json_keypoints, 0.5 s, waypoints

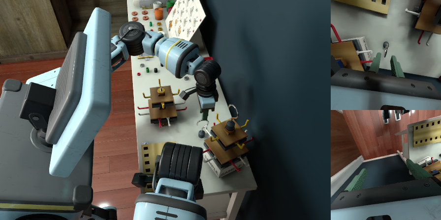R 388 -189 1182, 0 0 -100, 0 100 0, 110. L 551 249 993, 0 -1 -100, 2 100 -1, 28. Base. Camera 342 -451 1837, 6 66 -75, 99 -13 -3
{"right": {"points": [388.3, -188.9, 1301.8, 388.4, -253.8, 1181.8, 388.4, -123.8, 1181.8]}, "left": {"points": [551.4, 249.6, 1113.4, 551.9, 272.8, 993.3, 551.0, 224.8, 993.6]}, "base": [0.0, 0.0, 0.000]}

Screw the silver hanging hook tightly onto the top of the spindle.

{"right": {"points": [388.3, -188.9, 1301.7, 388.4, -253.9, 1181.7, 388.4, -123.9, 1181.7]}, "left": {"points": [552.5, 249.5, 1027.9, 552.7, 272.7, 907.8, 552.6, 224.6, 908.1]}, "base": [-0.1, 0.2, 0.000]}
